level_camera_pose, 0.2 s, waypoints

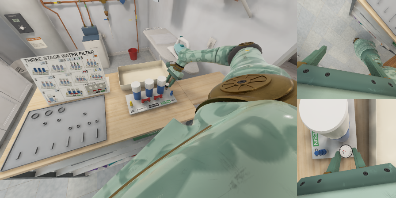R 146 511 537, -37 91 -18, -44 0 90, 34. L -527 242 -196, 0 100 0, 73 0 69, 110. Base. Head -43 52. Camera 576, 0 79 61, 100 0 0
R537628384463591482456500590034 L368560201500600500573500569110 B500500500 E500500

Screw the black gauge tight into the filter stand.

R536628384459591493483500599000
